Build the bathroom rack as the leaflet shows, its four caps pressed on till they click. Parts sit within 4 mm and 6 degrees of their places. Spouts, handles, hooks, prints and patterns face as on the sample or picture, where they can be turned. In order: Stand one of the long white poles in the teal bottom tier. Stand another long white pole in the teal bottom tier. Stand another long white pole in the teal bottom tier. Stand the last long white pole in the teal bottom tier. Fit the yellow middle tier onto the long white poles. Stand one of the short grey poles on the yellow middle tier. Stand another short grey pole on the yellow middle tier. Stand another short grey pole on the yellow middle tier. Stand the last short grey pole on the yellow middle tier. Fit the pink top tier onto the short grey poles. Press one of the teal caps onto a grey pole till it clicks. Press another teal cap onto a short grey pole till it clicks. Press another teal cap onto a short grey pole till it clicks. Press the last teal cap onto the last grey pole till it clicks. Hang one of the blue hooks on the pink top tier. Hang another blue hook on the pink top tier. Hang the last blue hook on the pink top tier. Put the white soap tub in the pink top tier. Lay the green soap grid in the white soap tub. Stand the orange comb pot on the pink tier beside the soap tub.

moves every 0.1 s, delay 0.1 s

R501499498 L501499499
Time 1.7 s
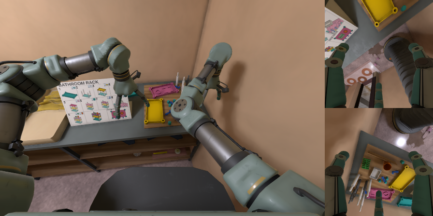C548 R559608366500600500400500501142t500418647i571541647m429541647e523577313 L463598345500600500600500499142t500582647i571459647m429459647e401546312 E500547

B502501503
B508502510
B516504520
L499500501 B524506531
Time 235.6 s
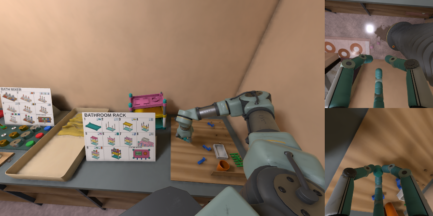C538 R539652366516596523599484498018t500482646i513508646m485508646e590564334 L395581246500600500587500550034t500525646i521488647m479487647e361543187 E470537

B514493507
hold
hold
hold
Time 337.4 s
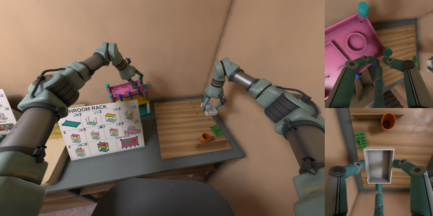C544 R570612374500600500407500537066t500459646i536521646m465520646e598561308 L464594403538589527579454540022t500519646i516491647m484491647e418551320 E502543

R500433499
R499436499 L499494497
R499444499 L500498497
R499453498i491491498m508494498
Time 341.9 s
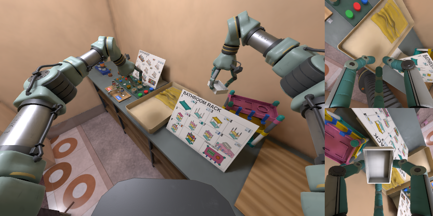C544 R571577374500600500407500538066t500459646i536520646m465519646e595535308 L464590403538589526579454540022t500519646i516491647m484491647e419547320 E502543

hold
hold
hold
hold
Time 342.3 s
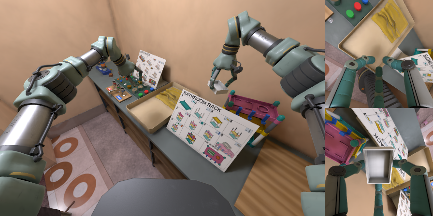C544 R570577374500600500407500538066t500459646i536520646m465519646e593535309 L463590403538589527579454540022t500519646i516491647m484491647e418547320 E502543

hold
hold
hold
hold
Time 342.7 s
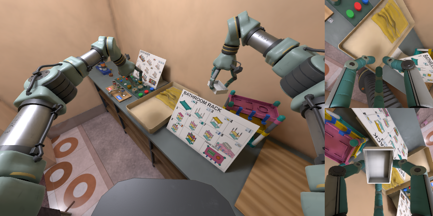C544 R570577374500600500407500538066t500459646i536520646m465519646e594535309 L464590403538589526579454540022t500519646i516491647m484491647e418547320 E502543

E491500
E468500
E434500
E400500
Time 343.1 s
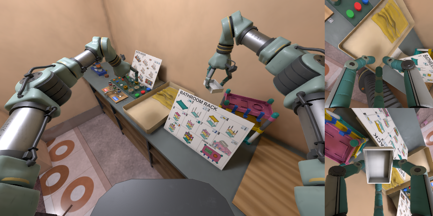C544 R561577378500600500405500532066t500459646i536520646m465519646e589535314 L453590400536589529577454545022t500519646i516491647m484491647e413547315 E498543

E373500
E358501
E357501
E372501
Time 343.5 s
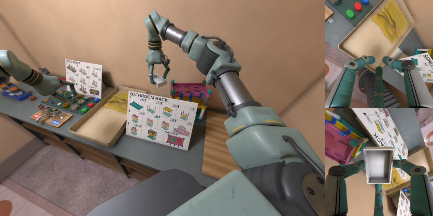C544 R481577389500600500402500482066t500459646i536520646m465519646e535535347 L375590356518589543545454577022t500519646i516491647m484491647e381547262 E469543

E399500
E436500
Ri491491498m504495499
hold
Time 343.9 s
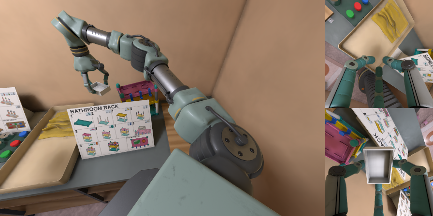C544 R418577368500600500417500444066t500459646i536520646m465519646e485535351 L334590296499589546511454588022t500519646i516491647m484491647e377547212 E446543

hold
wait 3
R502495499500498500500
R503491501500496500500
R507490507500492500500
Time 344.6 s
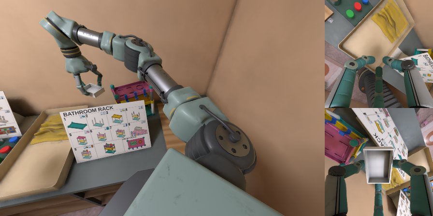C544 R414577366500600500419500441066t500458646i536520646m465518646e482535351 L332590291498589546508454588022t500519646i516491647m484491647e378547209 E444543

R511493514500488500500
R516499523500484500500
R519505527500481500500
R521510529500479500500
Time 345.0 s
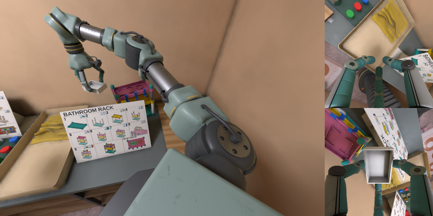C544 R417575371500600500427500431066t500458646i536520646m465518646e483532351 L332590291498589546508454588022t500519646i516491647m484491647e378547209 E444543

R521513529500479500500
R520514529500478500500
R520515528500479500500
R519515527500478500500
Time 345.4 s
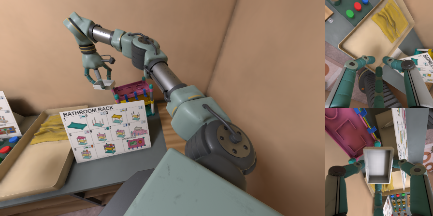C544 R424579382500600500447500415066t500458646i536520646m465518646e488534354 L332590291498589546508454588022t500519646i516491647m484491647e378547209 E444543

R519516527500478500500
R519518527501478500500
R519519525501479501500
R517520522500480501500m505497499
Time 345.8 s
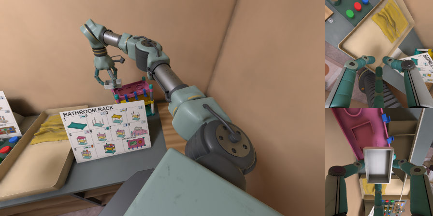C544 R430585392500600499472500404066t500458646i536520646m465518646e490537356 L332590291498589546508454588022t500519646i516491647m484491647e378547209 E444543

R515520519500482500500
R510520512500484500500
R507519507501487500500
R504516501
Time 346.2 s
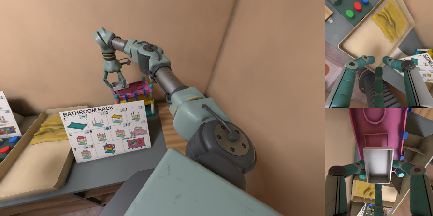C544 R435593400500600499495499400066t500459646i536520646m465519646e491541357 L332590291498589546508454588022t500519646i516491647m484491647e378547208 E444543

R502514499
R501508497
R502504497500500500500
hold
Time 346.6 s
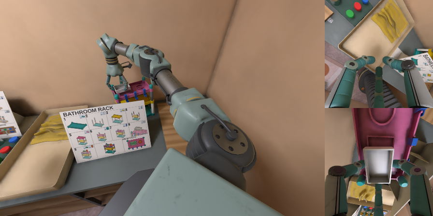C544 R436599401500600500502500400066t500459646i536520646m465519646e492544358 L332590291498589546508454588022t500519646i516491647m484491647e378547209 E444543

R502499497
hold
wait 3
R501498496
hold
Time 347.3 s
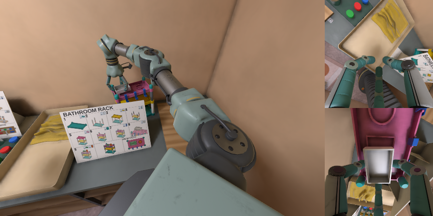C544 R436599401500600500502500400066t500459646i536520646m465519646e492545358 L332590291498589546508454588022t500519646i516491647m484491647e378547209 E444543

hold
hold
R502498497501500502500
R503498496502500503500
R504499496503501505500
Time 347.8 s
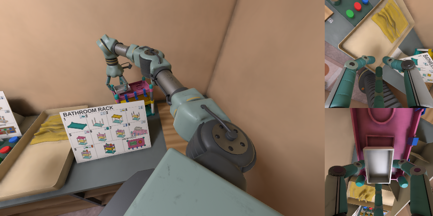C544 R435599401500600500502500400066t500459646i536520646m465519646e493544358 L332590291498589546508454588022t500519646i516491647m484491647e378547209 E444543

R504499496503501507500
R503498496503501507500
R503498496502500506500
hold
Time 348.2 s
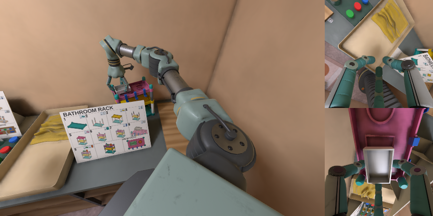C544 R436599400493600503501503400066t500459646i536520646m465519646e502546361 L332590291498589546508454588022t500519646i516491647m484491647e378547209 E444543

hold
hold
hold
hold
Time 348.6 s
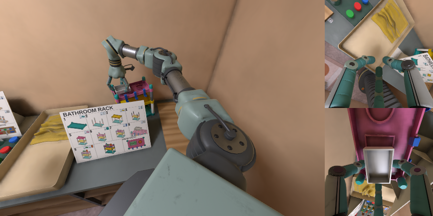C544 R436599400490599504501504400066t500459646i536520646m465519646e504547362 L332590291498589546508454588022t500519646i516491647m484491647e378547209 E444543

R500498498
hold
hold
hold
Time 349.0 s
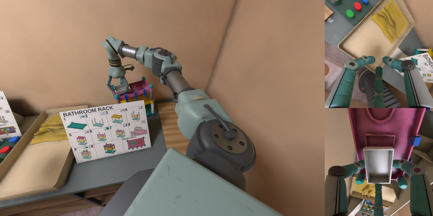C544 R436599400490599504501504400066t500459646i536520646m465519646e504547362 L332590291498589546508454588022t500519646i516491647m484491647e378547209 E444543

R500499498500501500500
R499500498
R499502498
R500504498
R503503498
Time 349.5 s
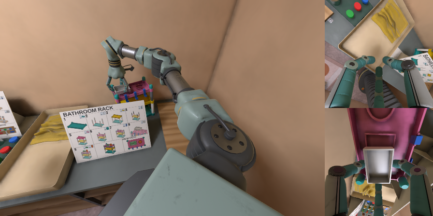C544 R435600400490599504500504400066t500459646i536520646m465519646e503547362 L332590291498589546508454588022t500519646i516491647m484491647e378547209 E444543

R505502497
R505500497500500499500
R503500497500500498500
R500502499497500493500
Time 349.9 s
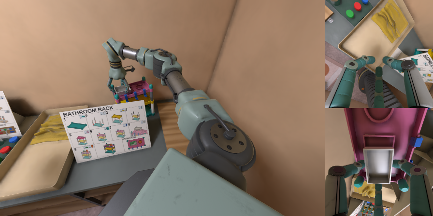C544 R436601400491599504500504400066t500459646i536520646m465519646e504548362 L332590291498589546508454588022t500519646i516491647m484491647e378547209 E444543

R497504499495500490500
R496505499496500491500
R497505498
Rt500511498m502496500
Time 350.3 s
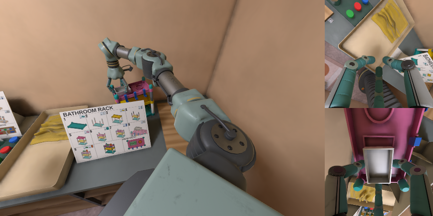C544 R435602400499600499500499400065t500458646i537519646m466519645e494546359 L332590291498589546508454588022t500519646i516491647m484491647e378547209 E444543

R501505498
hold
hold
hold
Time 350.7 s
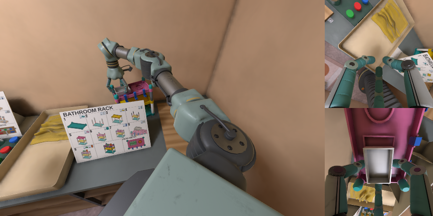C544 R435602401499600499500499400065t500458646i537519646m466518645e492547359 L332590291498589546508454588022t500519646i516491647m484491647e377547209 E444543

hold
R501502498502500499500
R501500498503500501500
R501497497504500502500
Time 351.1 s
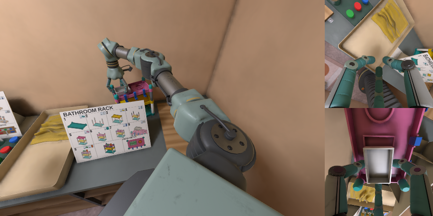C544 R435602401499600500500500400065t500458646i537519646m466518645e493547359 L332590292498589546508454588022t500519646i516491647m484491647e378547210 E444543

R500494497505500504500
R499492496505500504500
R498492496504500504500
R499494496503500502500
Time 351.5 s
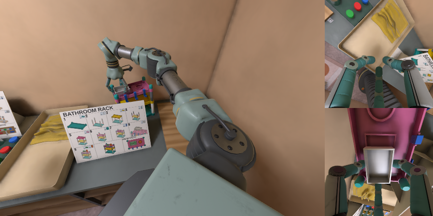C544 R435601400495600505500505400066t500459646i536520646m465518646e499546360 L332590291498589546508454588022t500519646i516491647m484491647e378547209 E444543

Rt500509498i491490497m505497500
hold
hold
R502497498499500501500
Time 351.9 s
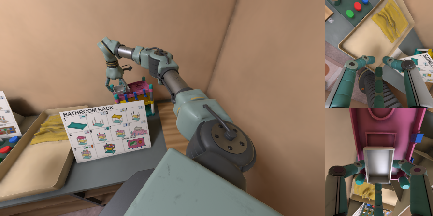C544 R434600400494600507500507400066t500459646i536520646m465519647e500546361 L332590291498589546508454588022t500519646i516491647m484491647e378547209 E444543

R503497498499499502500
R504496497498499503500
R504497497
hold
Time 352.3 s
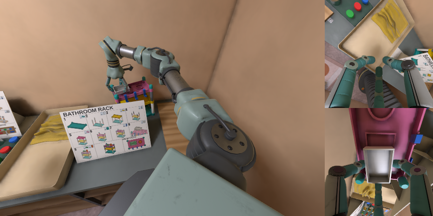C544 R435600399492600505500505400066t500459646i536520646m465519647e502546361 L332590291498589546508454588022t500519646i516491647m484491647e378547209 E444543

hold
hold
R499500498499499501500
R499501499499499502500
R499502499
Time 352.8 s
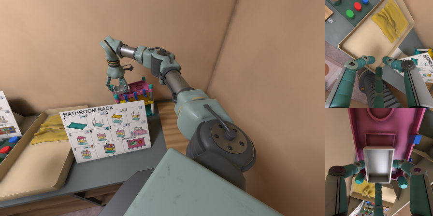C544 R435600399491599505501505400066t500459646i536520646m465519647e503547362 L332590291498589546508454588022t500519646i516491647m484491647e378547209 E444543

R501503499
R503503497500500501500
R505502496
R505500497500500500500
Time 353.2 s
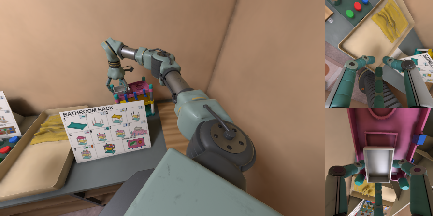C544 R435601399489599504501504400066t500459646i536520646m465518647e503548362 L332590291498589546508454588022t500519646i516491647m484491647e378547209 E444543

R503500498499500498500
R499503499497500493500
R497505499495500489500
R496505499496500491500
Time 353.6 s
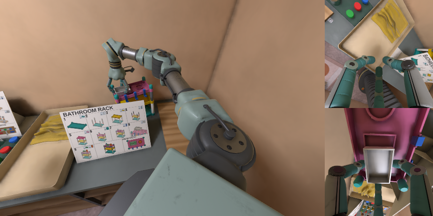C544 R435602400491600502501502400066t500458646i536520646m465518647e502548362 L332590291498589546508454588022t500519646i516491647m484491647e377547209 E444543

R497507499
hold
Rt500511498m502498501
hold
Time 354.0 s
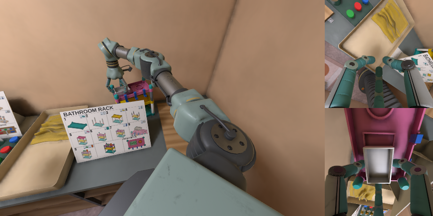C544 R434602400498600498501498400065t500458646i538519646m467518645e492547359 L332590292498589546508454588022t500519646i516491647m484491647e378547210 E444543

hold
hold
R501504498502500499500
R501502498503500500500
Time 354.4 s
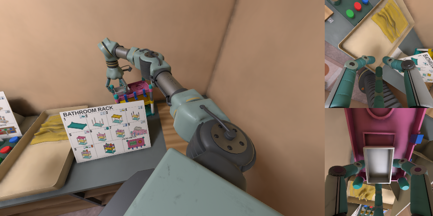C544 R434602400498600498501498400065t500459646i538519646m467518645e492547359 L332590292498589546508454588022t500519646i516491647m484491647e377547210 E444543

R501499498505500502500
R501496497506500503500
R500494496506501504500
R500493496
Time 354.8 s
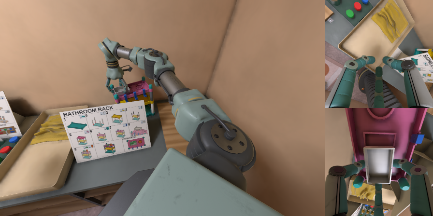C544 R434602400495600502501502400065t500459646i537520646m466519646e497547360 L332590291498589546508454588022t500519646i516491647m484491647e378547209 E444543

R500493496502500502500
hold
R501497497501500501500
hold
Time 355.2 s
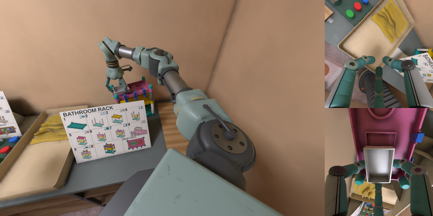C544 R434600399493600506500506400065t500459646i537520646m465518647e501546361 L332590291498589546508454588022t500519646i516491647m484491647e378547209 E444543

hold
hold
R501497498499499502500
R501496498497499503500
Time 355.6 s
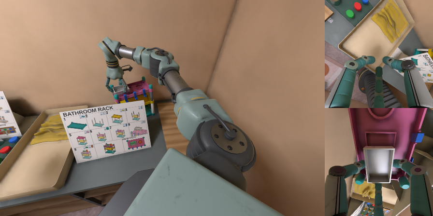C544 R434600399492599506500506400065t500459646i537520646m465518647e501547361 L332590291498589546508454588022t500519646i516491647m484491647e378547209 E444543

R502498498497499503500
R502502497
R503503496
R504502496
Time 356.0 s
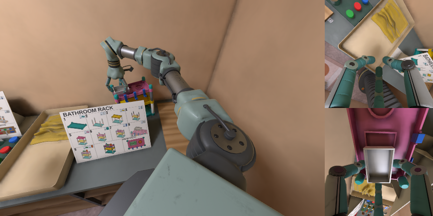C544 R434601399489599503501503400065t500459646i537520646m465518647e502547362 L332590291498589546508454588022t500519646i516491647m484491647e378547209 E444543

R504500497
R503500498500500498500t500509498m504498498
R500502499497499494500
R497504499495499490500
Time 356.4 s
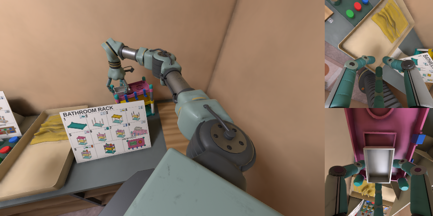C544 R435602399490599503501503400065t500459646i537520646m466518647e504548362 L332590291498589546508454588022t500519646i516491647m484491647e378547209 E444543

R496505499496500491500
R497505498
hold
Rt500510498i490492498m502498501
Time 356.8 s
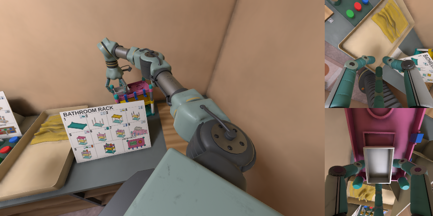C544 R434602400498600498501498400065t500459646i537519646m467518645e493546359 L332590291498589546508454588022t500519646i516491647m484491647e378547209 E444543

hold
hold
Rt500511498i489491497
hold
R501503498501500499500
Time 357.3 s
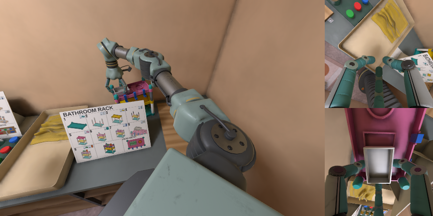C544 R434602400498600498501498400065t500459646i537519646m467518645e492546358 L332590292498589546508454588022t500519646i516491647m484491647e377547209 E444543

R501501498503500500500
R501498497505500502500
R501494497507500503500
R501493497506501503500
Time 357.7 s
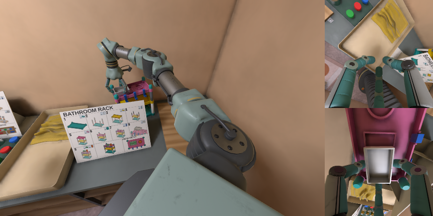C544 R434602400497600502501502400065t500459646i537520646m466519646e494546359 L332590291498589546508454588022t500519646i516491647m484491647e378547209 E444543

R500492497505501503500t500509498i490490498
R500494496
R500495496
hold
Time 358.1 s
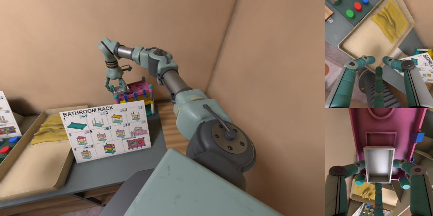C544 R434600399494600507499507400065t500459646i537520646m465519646e500546361 L332590291498589546508454588022t500519646i516491647m484491647e378547209 E444543

hold
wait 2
R502497498498498503500
R504496497496497505500
R504499498
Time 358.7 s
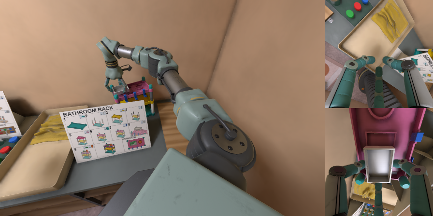C544 R434600399493600506500506400065t500459646i537520646m465519646e500546361 L332590291498589546508454588022t500519646i516491647m484491647e378547209 E444543

R503502497498499503500
R503503497
R505501497
R504500497
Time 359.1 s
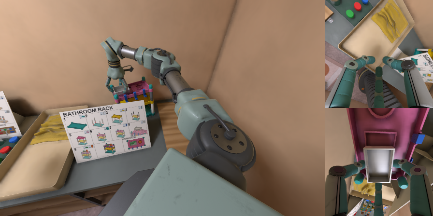C544 R434601399489599503502503400065t500459646i537520646m465519646e503547362 L332590291498589546508454588022t500519646i516491647m484491647e378547209 E444543

R502500498499500498500
R499503499497500493500
R497504499495500489500
R497505498496500491500i490490497m504499500
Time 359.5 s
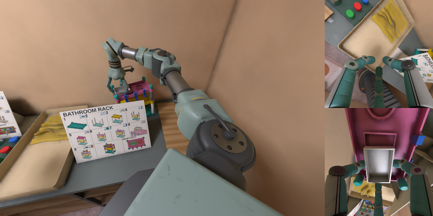C544 R435602399491600501502502400065t500459646i537520646m465518646e501547361 L332590291498589546508454588022t500519646i516491647m484491647e378547209 E444543

R497504497
R500505498500500498500
hold
hold
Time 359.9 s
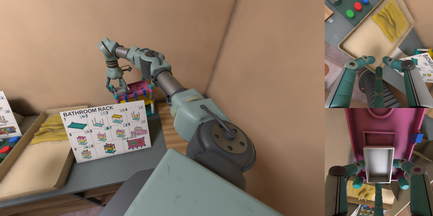C544 R434602400498600497501497400065t500459646i537519646m467518646e492546359 L332590291498589546508454588022t500519646i516491647m484491647e378547209 E444543

hold
hold
hold
hold
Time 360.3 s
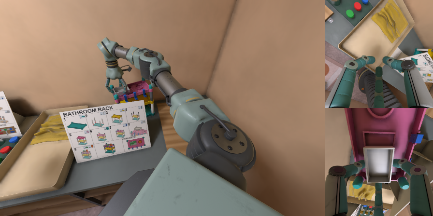C544 R434602400498600497501497400065t500459646i537519646m467518645e492546358 L332590291498589546508454588022t500519646i516491647m484491647e378547209 E444543

hold
hold
hold
hold
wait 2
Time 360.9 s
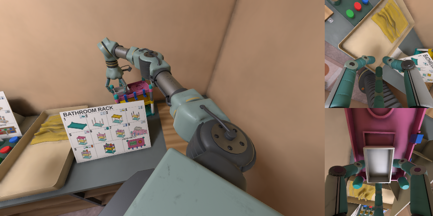C544 R434602400498600497501497400065t500459646i537519646m467518645e492546358 L332590292498589546508454588022t500519646i516491647m484491647e377547209 E444543

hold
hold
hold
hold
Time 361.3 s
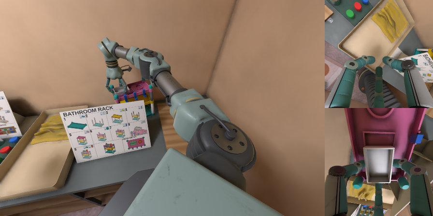C544 R434602400498600497501497400065t500459646i537519646m467518645e492546358 L332590292498589546508454588022t500519646i516491647m484491647e378547209 E444543

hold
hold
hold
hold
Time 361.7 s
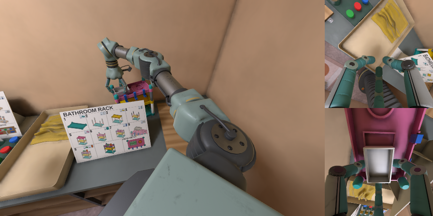C544 R434602400498600497501497400065t500459646i537519646m467518645e492546358 L332590292498589546508454588022t500519646i516491647m484491647e378547209 E444543

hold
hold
R502503497502500500500
R502500497503500501500
